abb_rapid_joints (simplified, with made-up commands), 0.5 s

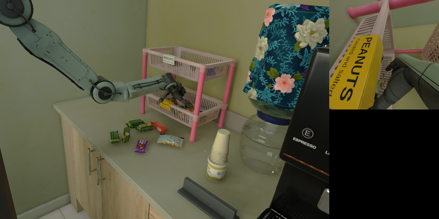R joints 21 37 60 36 -46 -101, 860 -219 131, 60 -43 -67, 63 77 7, 82, tips 19 -14 147, 19 123 149, 8 52 90, -14 49 79. Torso joints 751. Base. Camera -292 -818 632, 77 49 -40, 56 -82 8
MoveAbsJ [21.3,36.5,59.7,36.4,-45.6,-100.9], v10, fine, tool0;
g_MoveTo 82.4;
Set_thumb [19.1,-13.7,147.2];
Set_index [19.5,123.1,149.0];
Set_middle [8.1,52.4,89.6];
Set_ring [-13.6,48.9,79.1];
Set_torso [751.4];
Set_base [0.0,0.0,0.0];

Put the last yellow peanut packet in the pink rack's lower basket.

MoveAbsJ [20.4,29.8,71.5,33.6,-42.9,-102.3], v100, fine, tool0;
g_MoveTo 83.2;
Set_thumb [19.1,-14.2,147.3];
Set_index [19.2,124.9,148.3];
Set_middle [8.1,52.5,89.7];
Set_ring [-13.6,48.9,79.2];
